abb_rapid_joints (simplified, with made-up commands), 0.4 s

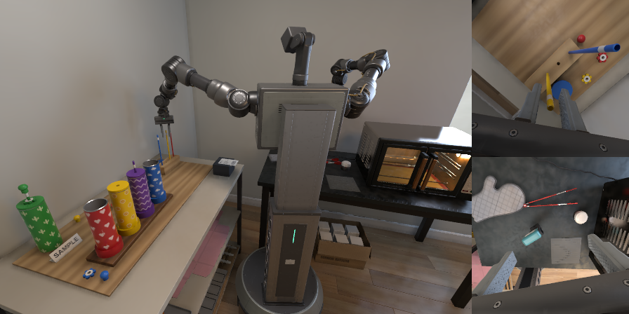R joints 126 38 -130 87 -76 29 133, 564 -386 1185, 0 0 -100, 0 -100 0, 110. L joints -38 123 -14 76 -49 40 114, 350 721 1073, -15 -4 -99, -31 95 1, 28. Torso joints 843. Base. Camera -940 254 1532, 90 2 -43, 2 -100 0
T_ROB_R: MoveAbsJ [125.9,37.6,-129.9,86.7,-75.6,28.6,132.9], v10, fine, tool0;
T_ROB_R: g_MoveTo 110.0;
T_ROB_L: MoveAbsJ [-37.8,122.9,-13.6,76.1,-49.2,40.4,113.6], v10, fine, tool0;
T_ROB_L: g_MoveTo 27.9;
Set_torso [843.1];
Set_base [0.0,0.0,0.0];

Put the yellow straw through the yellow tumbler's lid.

T_ROB_L: MoveAbsJ [-37.9,122.9,-13.5,76.0,-49.2,40.5,113.6], v10, fine, tool0;
T_ROB_L: g_MoveTo 7.9;
